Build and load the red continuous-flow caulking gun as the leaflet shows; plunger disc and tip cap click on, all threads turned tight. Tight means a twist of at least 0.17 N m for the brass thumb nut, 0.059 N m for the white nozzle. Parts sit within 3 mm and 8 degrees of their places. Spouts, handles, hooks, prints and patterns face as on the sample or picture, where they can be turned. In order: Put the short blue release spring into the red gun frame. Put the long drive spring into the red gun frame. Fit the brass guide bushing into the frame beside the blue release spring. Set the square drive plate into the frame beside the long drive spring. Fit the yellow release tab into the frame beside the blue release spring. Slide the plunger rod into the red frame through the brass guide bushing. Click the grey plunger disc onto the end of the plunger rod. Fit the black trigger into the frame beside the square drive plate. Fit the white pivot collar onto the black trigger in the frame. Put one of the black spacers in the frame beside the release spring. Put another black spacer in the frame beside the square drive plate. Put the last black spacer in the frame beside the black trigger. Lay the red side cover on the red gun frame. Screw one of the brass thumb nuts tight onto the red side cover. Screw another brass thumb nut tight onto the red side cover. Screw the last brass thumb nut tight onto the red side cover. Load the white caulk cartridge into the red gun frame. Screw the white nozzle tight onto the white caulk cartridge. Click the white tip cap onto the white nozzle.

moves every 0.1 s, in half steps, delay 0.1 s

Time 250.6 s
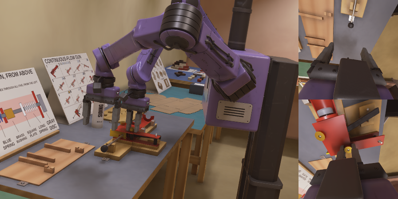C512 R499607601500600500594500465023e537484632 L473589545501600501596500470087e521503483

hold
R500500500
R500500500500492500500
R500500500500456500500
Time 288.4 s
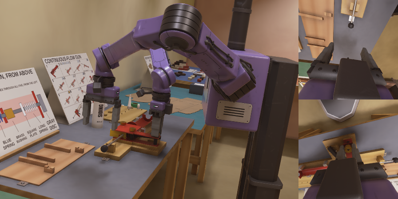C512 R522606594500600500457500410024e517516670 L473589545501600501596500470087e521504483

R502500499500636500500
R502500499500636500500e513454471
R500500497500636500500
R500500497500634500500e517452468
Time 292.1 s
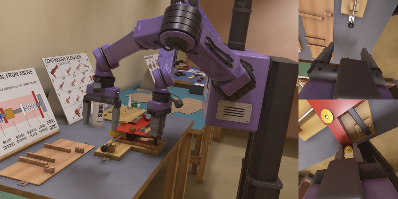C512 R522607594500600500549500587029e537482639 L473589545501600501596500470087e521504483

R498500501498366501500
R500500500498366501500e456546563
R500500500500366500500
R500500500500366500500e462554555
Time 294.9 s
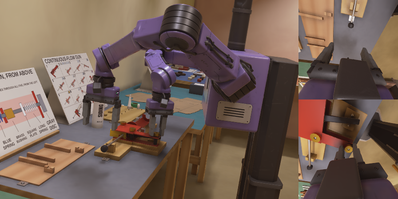C512 R522606594500600500594500535029e516537676 L473589545501600501596500470087e521504483

R500500500
R500500500500498500490
hold
hold
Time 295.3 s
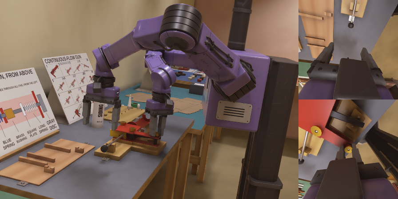C512 R522607594500600500589500546023e517540677 L473589545501600501596500470087e521504483

hold
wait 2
R500500500498544501500
R500500500498588501500e499474493
R500500500500624500500
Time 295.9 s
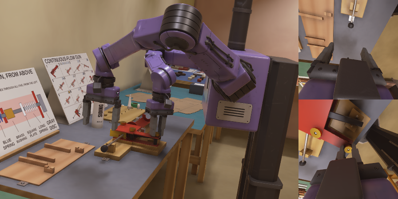C512 R522607594500600500594500535023e517539677 L473589545501600501596500470087e521504483

R500500500500632500500e498462488
R500500500500634500500
R499500498500636500500e499462493
R499500498500636500500
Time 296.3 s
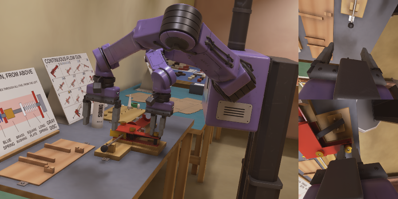C512 R522607594500600500592500460023e516532675 L473589545501600501596500470087e521504483

R499500498500636500500e500460484
R499500498500636500500
R499500498500636500500e503460485
R500500500500636500500
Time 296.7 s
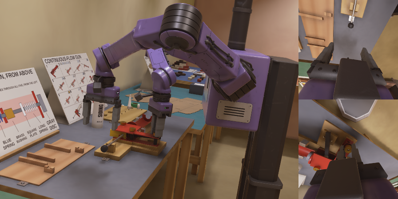C512 R522607594500600500534500406023e516525673 L473589545501600501596500470087e521503483

R500500500500634500500e506458485
R500500500500634500500
R500500500500636500500e507456481
R500500500500636500500
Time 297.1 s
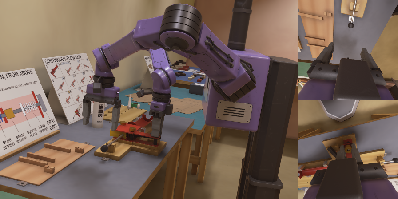C512 R522607594500600500457500410023e517517670 L473589545501600501596500470087e521504483

R500500500500636500490e511456478
R500500500500634500500
R500500500500634500500e514454473
R500500500500636500500
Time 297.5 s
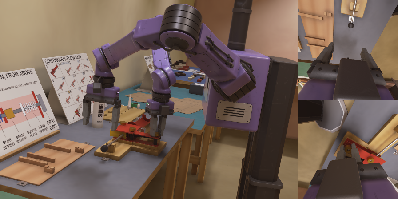C512 R522607594500600500405500468022e519509666 L473589545501600501596500470087e521504483

R500500500500636500500e519450466
R500500500500636500500
R500500500500634500500e523450462
R500500500500634500500
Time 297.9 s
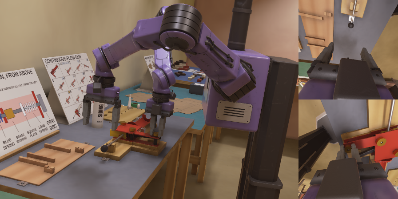C512 R522607594500600500411500546022e522501660 L473589545501600501596500470087e521504483

R500500500500634500500e530452454
R500500500500636500500
R500500500500636500500e536452447
R500500500500636500500
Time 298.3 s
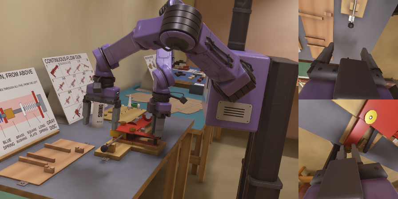C512 R522607594500600500471500596022e527492652 L473589545501600501596500470087e521504483

R500500500500636500500
R500500500500634500500e544462440
R500500500500634500500
R500500500500634500500
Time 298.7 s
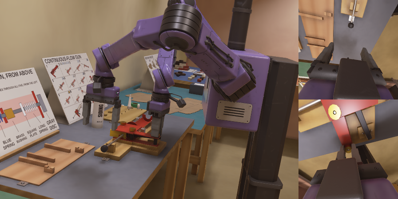C512 R522607594500600500549500587022e534484642 L473589545501600501596500470087e521504483

R500500500500634500500e545476442
R500500500500634500500
R500500500501628502500
R500500500501592502500e529492463
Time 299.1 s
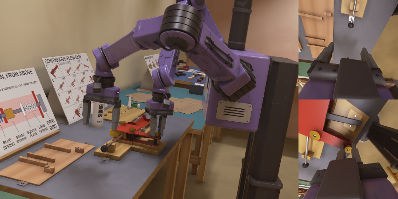C512 R522607594500600499596500527022e542480633 L473589545501600501596500470087e521504483

R500500500501550502500
R500500500500518500500
hold
hold
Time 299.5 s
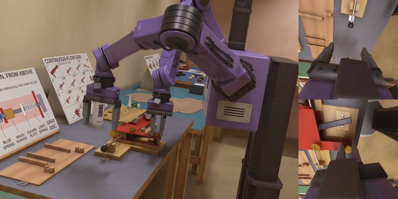C512 R522607594500600500600500497023e545479628 L473589545501600501596500470087e521504483

hold
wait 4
R501500502500502500510
R501500502500502500506
hold
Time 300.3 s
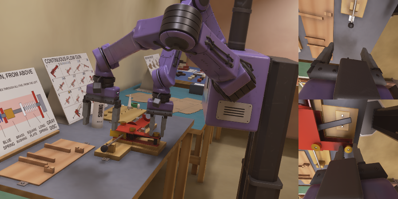C512 R522607594500600500600500497032e545479628 L473589545501600501596500470087e521504483

hold
R500500500500476500500
R500500500500432500500
R500500500500390500500
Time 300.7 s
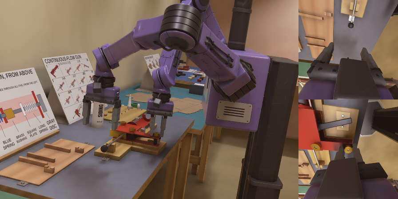C512 R522607594500600500600500503029e545479628 L473589545501600501596500470087e521504483

R500500500500368500500e457518554
R500500500500362500500
R500500500500360500500
R498496501500386500500e461526556
